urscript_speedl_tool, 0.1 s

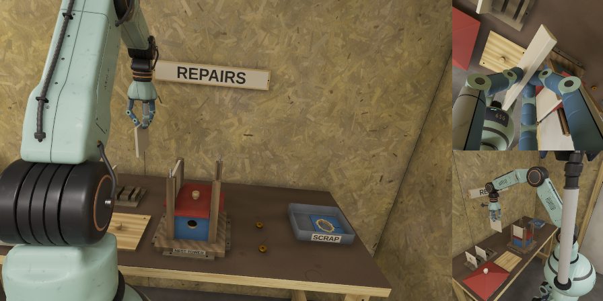R -263 279 874, -2 100 -1, 100 1 -3, 4, tips 0 -14 147, 6 5 145, -5 5 146. Base. Camera 610, 3 37 93, 100 -9 0

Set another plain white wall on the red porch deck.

speedl(in_tool([-0.099, 0.234, -0.073, 0.00, 0.00, 0.00]), a=5)
rq_move(251)
set_thumb([0.000, 0.000, 0.000])
set_index([0.000, 0.000, 0.000])
set_middle([0.000, 0.000, 0.000])
set_base([0.000, 0.000, 0.00])
